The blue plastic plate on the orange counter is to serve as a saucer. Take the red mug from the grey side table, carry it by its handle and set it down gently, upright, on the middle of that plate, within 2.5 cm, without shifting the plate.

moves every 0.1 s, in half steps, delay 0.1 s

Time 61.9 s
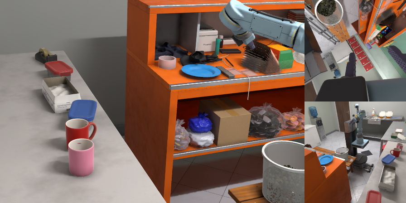C524 R594614628549567556457462582072e633598553

hold
B505500500
B516500500
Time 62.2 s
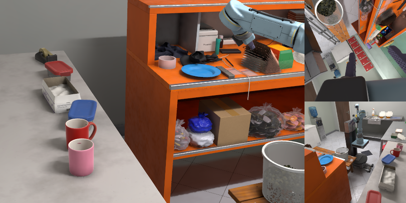C524 R594614628549567556457462582072e633598553

B531500500
B544500500
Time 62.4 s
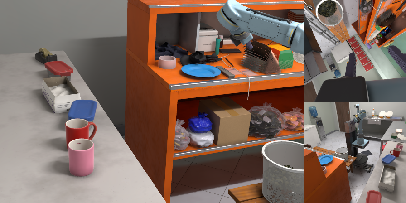C524 R590614627549567556458462582072e630598552

B552500500
B553500500
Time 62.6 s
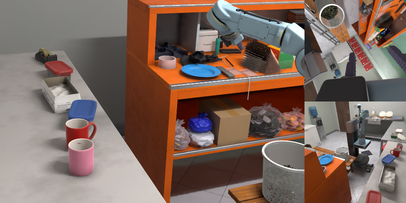C524 R580614623549567556458462582072e622598548

B548500500
B538500500
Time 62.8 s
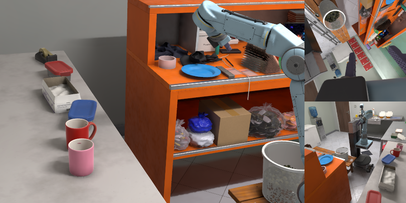C524 R569614618549567556457462582072e610598544

B526500500
hold
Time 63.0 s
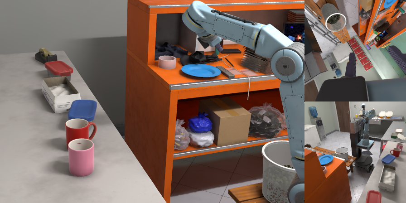C524 R561614615549567556457462582072e602598540

hold
hold
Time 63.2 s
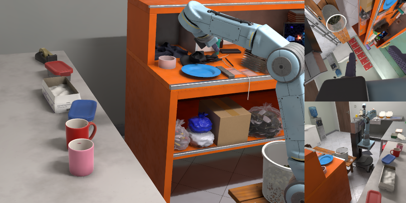C524 R560614615549567556457462582072e599598539

hold
hold
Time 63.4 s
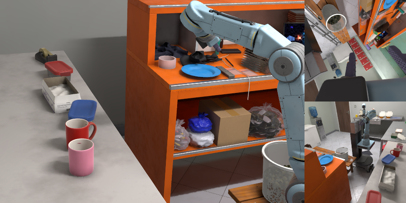C524 R561614615549567556458462582072e600598540

hold
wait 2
Re503492500
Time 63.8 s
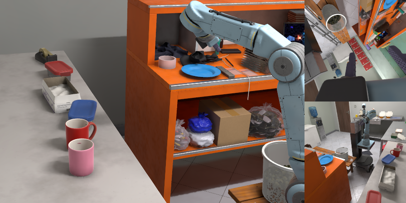C524 R561614615549567556457462582072e600598540

R500502500e504484498
Re504482498
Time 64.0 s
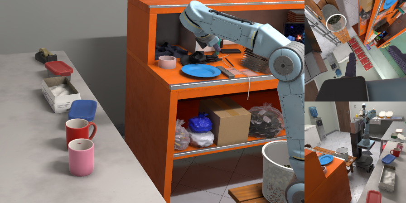C524 R561614615549567556458462582072e600598540

Re504480498
Re504476498
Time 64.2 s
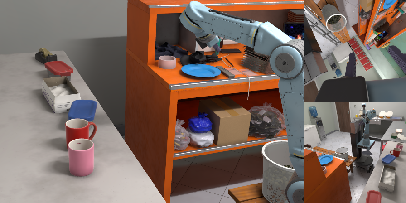C524 R561614615549567556458462582072e600596539

Re504472498
Re504470498
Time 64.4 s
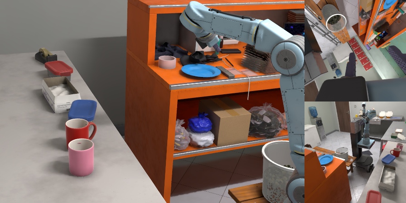C524 R561614615549567556458462582072e601593539

Re504468498
Re503464500
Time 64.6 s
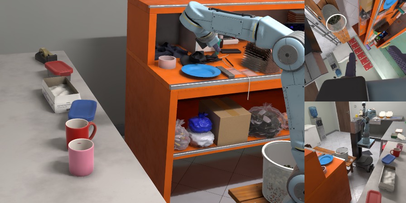C524 R561614615549567556457463582072e601590539

Re503462500
Re503460500
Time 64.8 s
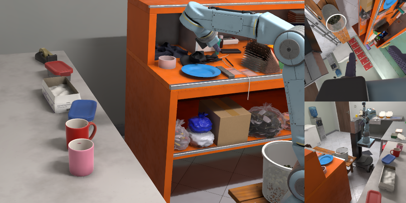C524 R561614615549567556458462582072e602586539

Re502460501
Re500460503
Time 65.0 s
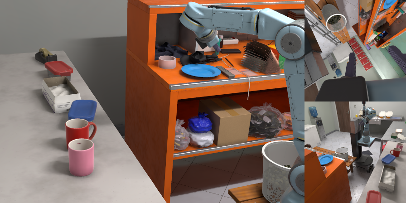C524 R561614615550567556458462582072e602582539

Re499460502
R499500502e498460503
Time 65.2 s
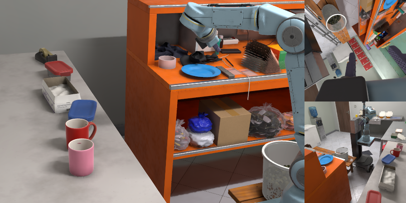C524 R561614615550567556458463582072e602577539

Re498460503
Re496460502
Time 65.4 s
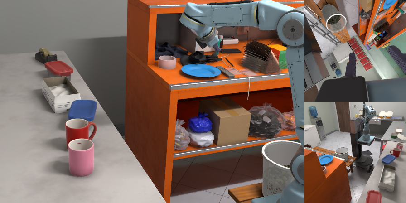C524 R561614615549567556458462582072e602573539

Re496460502
Re496462505
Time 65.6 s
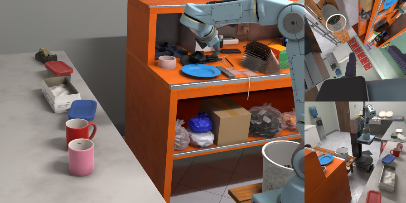C524 R561614615549567556458462582072e601568539

Re495462506
Re493462505
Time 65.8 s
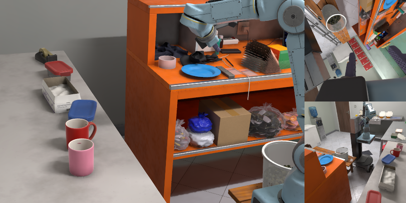C524 R561614615549567556458462582072e601564540

Re492462504
Re491462505
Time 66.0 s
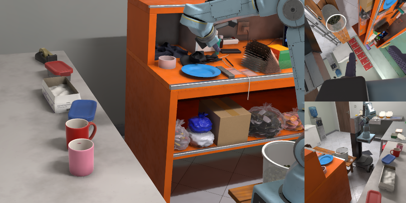C524 R561614615550567556458463582072e600560541

Re492462507
Re491462508
